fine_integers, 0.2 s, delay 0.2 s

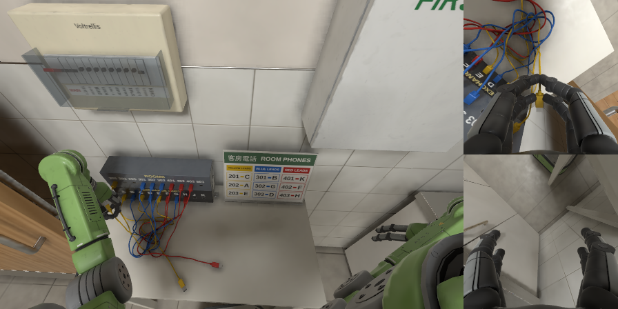R 242 -561 981, 0 0 -100, 77 64 0, 126, tips 18 -74 147, 18 74 147, -18 74 147, -18 -74 147. L 466 377 997, -1 -1 -100, -63 77 0, 0, tips 18 2 146, 18 -7 147, -18 -14 146, -18 10 146. Base. Camera 110 -9 1651, 66 -7 -75, -11 -99 0
24207,-56119,98074,13307,28434,37,12610,1843,-7384,14667,1842,7366,14673,-1842,7366,14673,-1842,-7366,14673,46585,37739,99691,10511,-29434,133,0,1842,236,14619,1842,-672,14750,-1842,-1393,14585,-1842,1038,14561,0,0,0

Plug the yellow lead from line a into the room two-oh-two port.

24216,-56104,98076,13308,28434,45,12610,1843,-7381,14669,1842,7362,14674,-1842,7362,14674,-1842,-7362,14675,49381,37922,100536,2456,-31110,37,0,1842,183,14417,1842,-168,14450,-1842,-910,14505,-1842,662,14488,-2,-1,1
